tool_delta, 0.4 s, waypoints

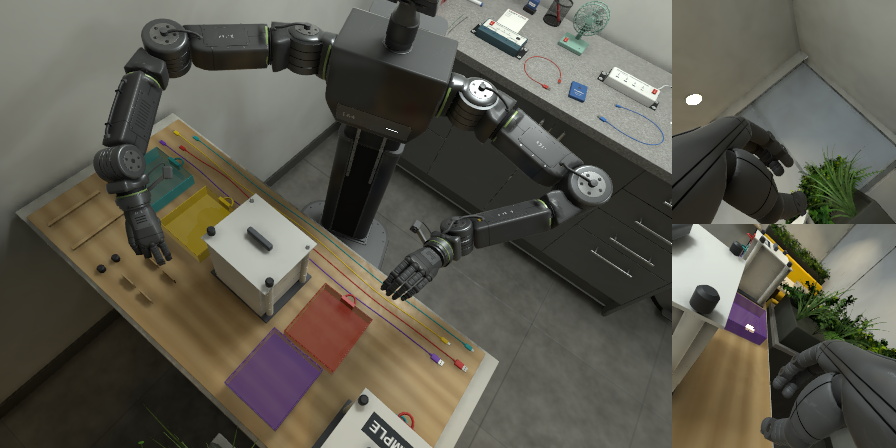R -265 823 391, 7 99 -14, 43 -15 -89, 28, tips 12 19 104, 20 60 105, 6 59 105, -8 34 55, -18 33 50. L 206 729 296, -64 50 -58, 38 86 34, 26, tips 13 -20 104, 17 -59 105, 3 -58 105, -10 -59 102, -23 -61 92. Base. Camera 1010, 12 85 51, 99 -14 0

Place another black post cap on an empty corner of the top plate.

R392385575490493531501t500500500i500500500m500500500r500500500l500500499 L500500500500500500501t500500500l500500500 B500500500
